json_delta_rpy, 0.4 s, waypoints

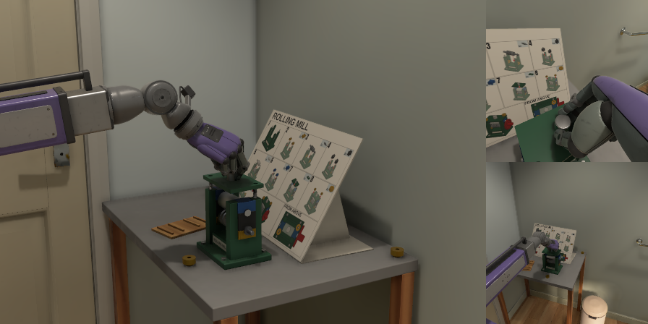R 742 4 191, 35 36 -87, 72 -69 0, 17, tips 13 29 122, 23 60 122, 5 60 123, -8 28 65, -17 31 56. Base. Camera 265 -1266 555, 36 90 -25, 93 -37 -1

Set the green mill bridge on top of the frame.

{"arm": {"position": {"x": -1.0, "y": -0.3, "z": -8.2}, "rotation": {"roll": -0.4, "pitch": 0.4, "yaw": -1.2}, "grip": 0.02, "thumb": {"thumb_x": 7.0, "thumb_y": 25.0, "thumb_z": -10.0}, "index": {"index_x": -1.1, "index_y": -10.8, "index_z": -2.6}, "middle": {"middle_x": 0.0, "middle_y": -12.5, "middle_z": -5.8}, "ring": {"ring_x": -0.2, "ring_y": 0.0, "ring_z": -0.4}, "little": {"little_x": 1.3, "little_y": -0.2, "little_z": 1.1}}}
